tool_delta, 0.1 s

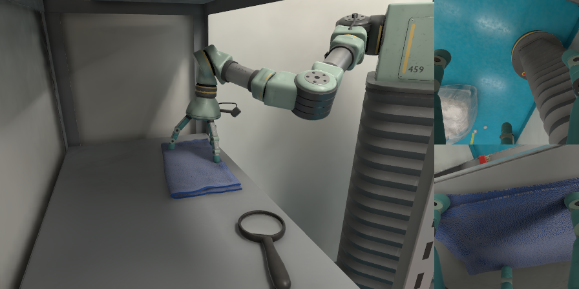R -49 305 809, -12 99 -4, -43 -9 -90, 142, tips 0 -83 145, 74 42 146, -68 40 147. L 563 124 475, 0 100 0, -90 0 44, 142, tips 0 82 147, 71 -41 147, -71 -41 147. Camera 1275, 0 34 94, 100 0 0

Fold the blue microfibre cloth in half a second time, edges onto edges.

R500503501500500500482t500512504i486492505m511493504 L500500500500500500500
